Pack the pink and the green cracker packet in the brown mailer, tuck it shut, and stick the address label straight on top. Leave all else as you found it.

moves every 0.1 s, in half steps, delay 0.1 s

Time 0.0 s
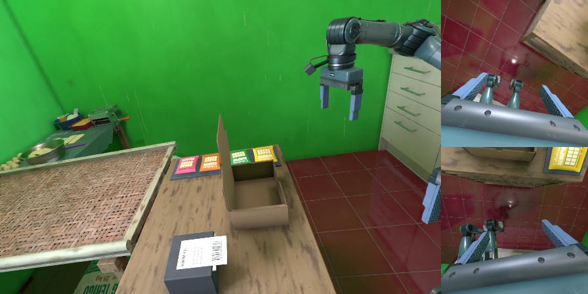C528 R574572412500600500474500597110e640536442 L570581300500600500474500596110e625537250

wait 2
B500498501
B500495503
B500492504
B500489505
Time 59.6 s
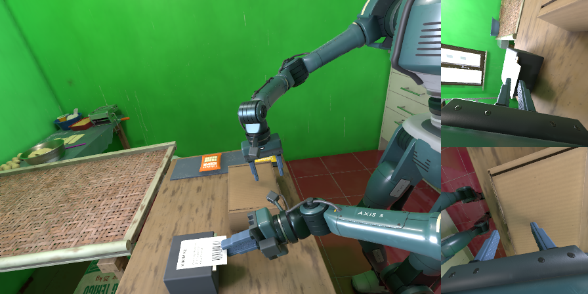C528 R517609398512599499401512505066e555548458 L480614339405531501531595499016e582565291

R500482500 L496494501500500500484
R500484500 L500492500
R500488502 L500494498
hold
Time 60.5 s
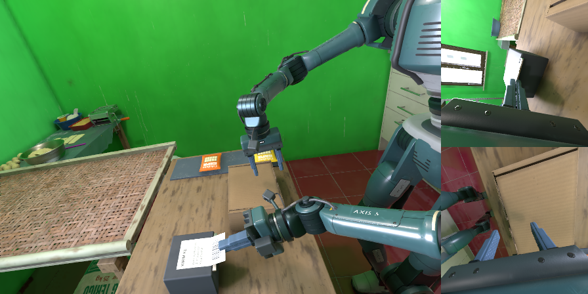C528 R517605398512599499401512505066e555546459 L478612339405531501531595499000e581565292

R490498510500524502460 L506464501e497478484
R481498520503544504465 L514444508e496472478
R472498527503562504500 L517438517e497476480
R467498532503570506500 L524438530e496484489
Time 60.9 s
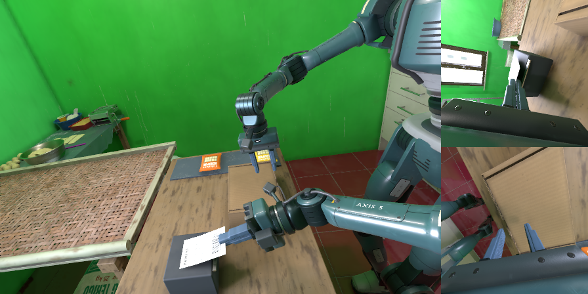C528 R515604399511599498402511518042e555546460 L479607339405531501531595499000e580561289

R464496535503574506500 L530444545500500502500e494492499
R464496535503578506500 L540464568501500504500e491510518
R464498535503578506500 L547488583501500504500e490528534
R464498535505578505500 L551502591501502504500e492536544
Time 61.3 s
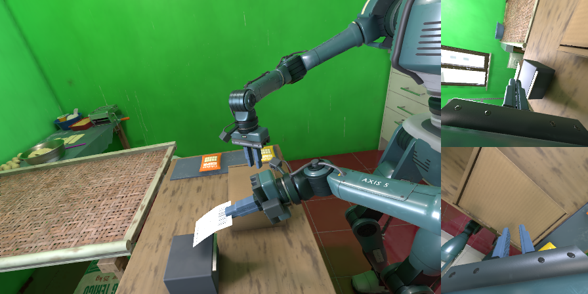C528 R507604407505600496430506571020e556547464 L486595349405530501530595500000e579560289

R464498535505576505500 L551504591499502504500e493538550
R465496535503572506500 L550504589499502506500e492538556
R471498532503566506500 L551506591e493538562
R480498522503548504500 L551506591501500504500e495538566
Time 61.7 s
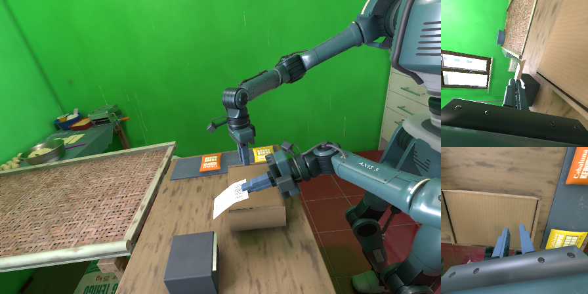C528 R499603415499600498479502598020e556547466 L497595369404527502527596499000e577568299

R488498512500528502500 L550506589501500504500e498536567
R493498505500512502500 L547506583501502504500e502532567
L542504574501502504500e503524560
L530504554
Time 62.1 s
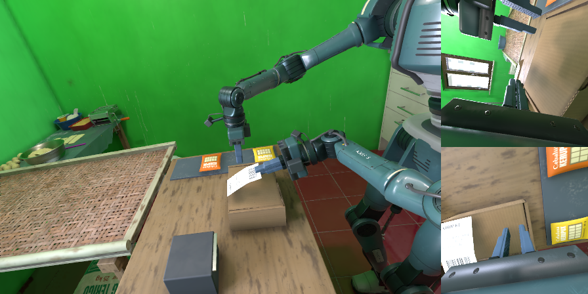C528 R496603418497600500504501600020e556547466 L508596388403524503524597499000e577575314

L518502531
L509502515
hold
hold
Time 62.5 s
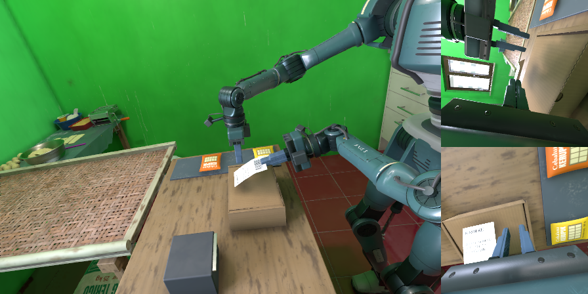C528 R496603418496600500504500600020e556547466 L513597396403523503523597499000e577578321

hold
L500514500500500502500
R499500496 L500528500
R494502479 L502536502500502500500
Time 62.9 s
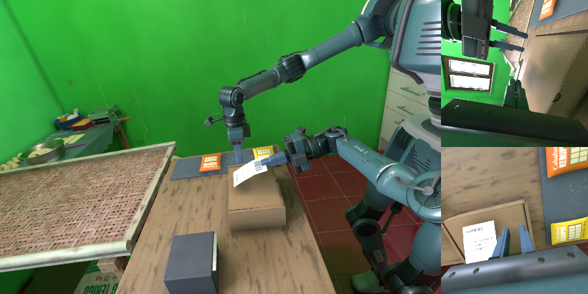C528 R496603418496600500503500600020e556547466 L513599396403522503522597499000e578578321

R490504457 L502534502500502498500
R491504439 L504532499501500494500
R494504432502500500500 L504528501500500488500
R497512436 L504524501499500484500
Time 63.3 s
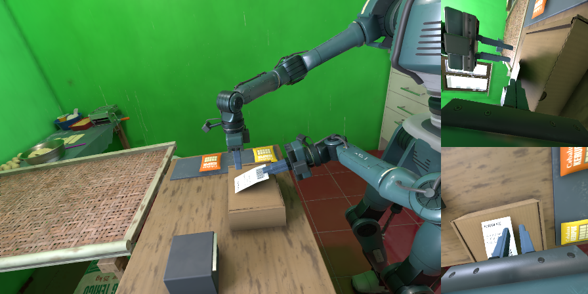C528 R495604408497600500503500600020e554546458 L513606397403525504525597499000e580580322

R496524444500500500500 L504520499499500484500
R496536466 L502512500
R498542486
R500538498
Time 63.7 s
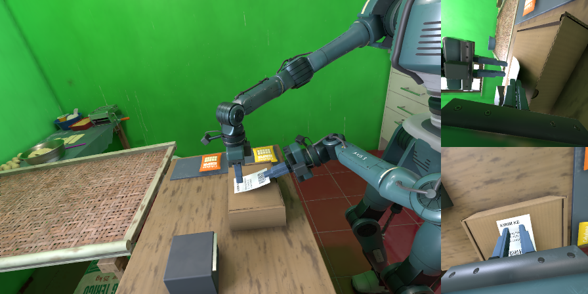C528 R494610398497600500503500600020e554546445 L514610397406533504533594499000e580580322

R500528502
R500516500
hold
hold
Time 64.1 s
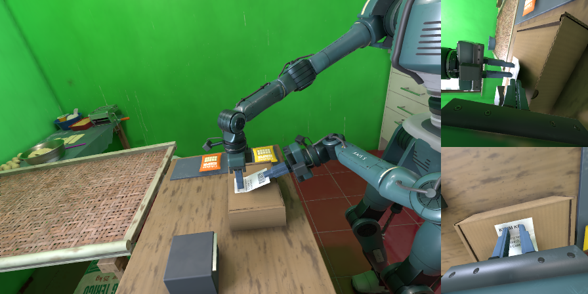C528 R494614398497600500503500600021e555548442 L514610397406533503533594499000e580580322

L502500500500500500513
hold
hold
hold
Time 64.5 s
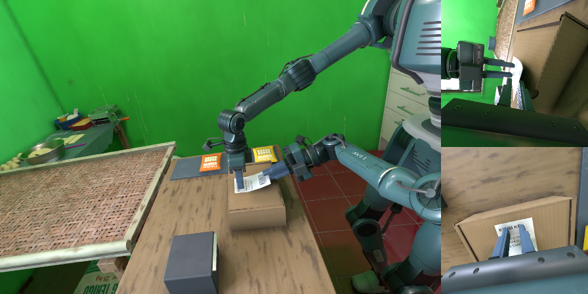C528 R494614398497600500503500600021e555548442 L514609397406533503533594498013e580580322

L504500499
L514496498
R500504500 L526490497
R500492500e495492509 L534488498e504500489
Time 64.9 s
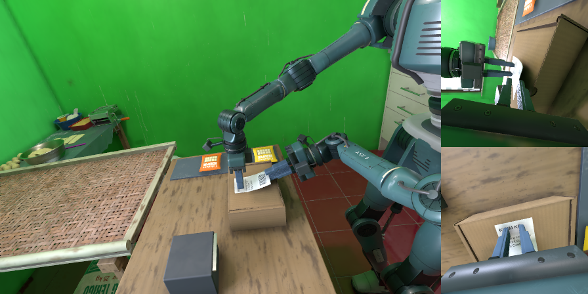C528 R494614398497600500503500600020e555548442 L516609397406533504533594499013e581580322

R502480500 L538486495500502500527
R516478499 L535486490500506500500
R536486500 L536488484500512500500
R545498500 L534490474500522500500
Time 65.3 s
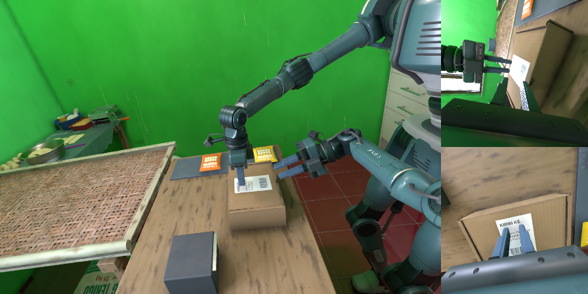C528 R496611398497600500503500600020e555547445 L524606395406534507534594497032e582581318

R543510501 L535490465500530500500
R526522499 L533490460500534500500
R508528499 L533490458500534500500
R500520498 L533492460500534500500
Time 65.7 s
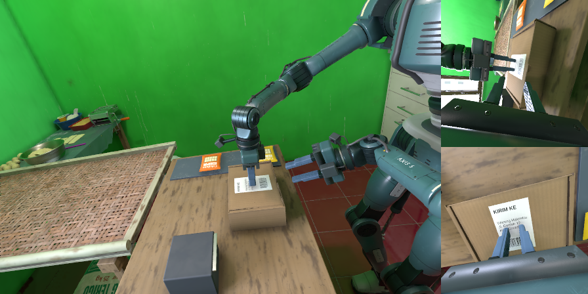C528 R503613398497600500503500600020e556551453 L532604387410534527532594490040e585575301

R500506498 L532494462500532500500
R500494500 L523494470500526500500
R504480499 L515496479500518500500
R518476499 L508498490
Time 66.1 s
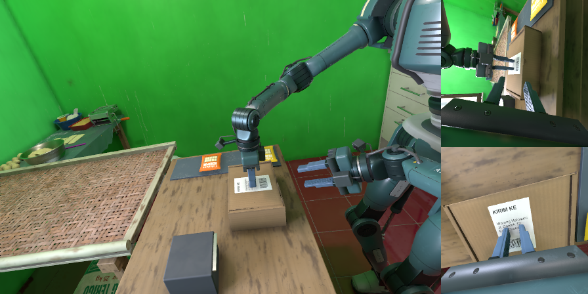C528 R503613398497600500503500600020e557552452 L538602380418534546530594483040e590564284

R536486500
R543500501e505508530
R540510499 Le494496501
R524520498
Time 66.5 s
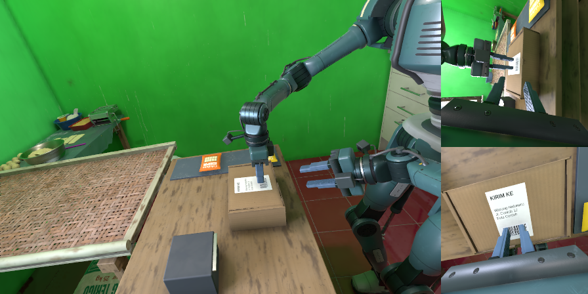C528 R511611398497600500503500600020e557552457 L539602379419534547529594483040e591562281

R508528501
R500520500
hold
hold
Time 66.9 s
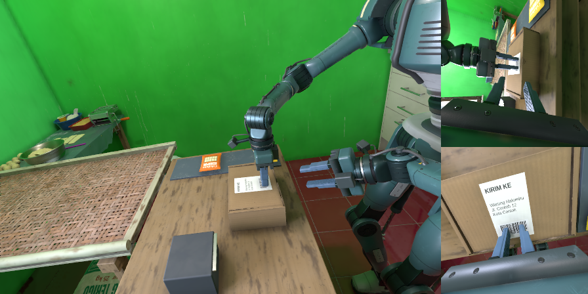C528 R513614398497600500503500600020e558554458 L539602379419534547529594483040e590561282

R500508500
R500504500
R500490500
R500472500500500500540
R497452505500500500540
R494442509500500500540
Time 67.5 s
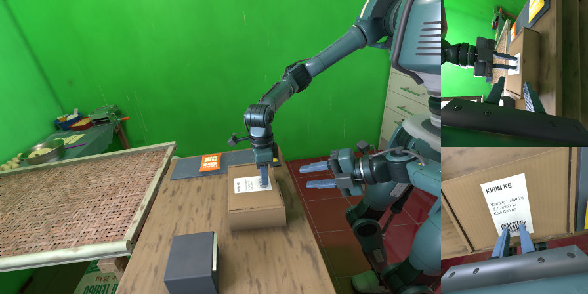C528 R513612398497600500503500600026e558553459 L539602379419534547529594483040e590561282

R489434516500500500535
R485432521
R487444521
R490462514
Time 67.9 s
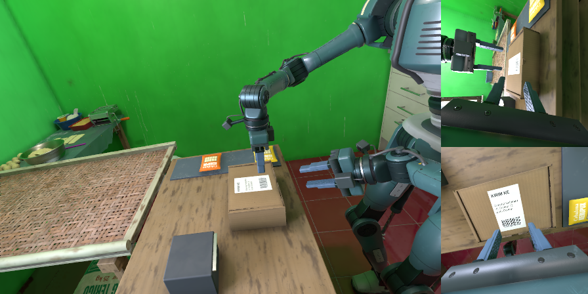C528 R511598401497600500503500600062e556548462 L539602379419534547529594483040e590561282

R495482507
R498494500
hold
R500500500
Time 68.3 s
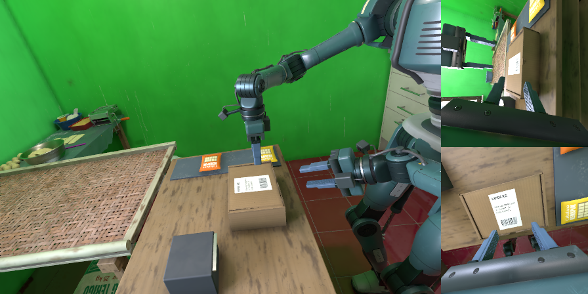C528 R510593403497600500503500600070e555546463 L539602379419534547529594483040e590561282

hold
hold
hold
R500502502
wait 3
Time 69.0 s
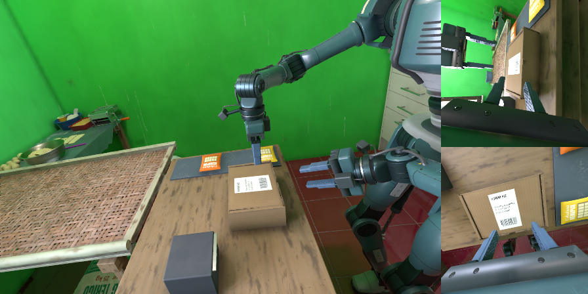C528 R510593403497600500503500600070e555546463 L539602379419534547529594483040e590561282

hold
hold
hold
hold
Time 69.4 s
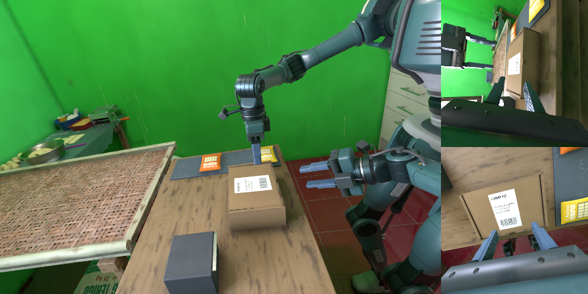C528 R510593403497600500503500600070e555546463 L539602379419534547529594483040e590561282

hold
hold
hold
hold
